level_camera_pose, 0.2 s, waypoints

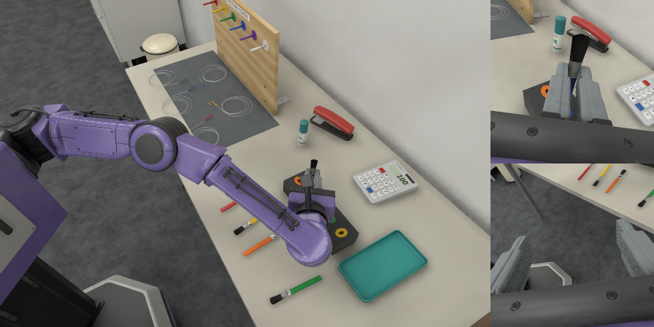R -221 495 45, 20 48 85, 97 5 -25, 94. L 128 618 471, 18 26 95, 98 0 -18, 12. Camera 752, -4 77 64, 100 5 0
R445624261520548585597505475094 L532655368518526595598500482012

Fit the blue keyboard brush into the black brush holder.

L532656368518526595598500482006
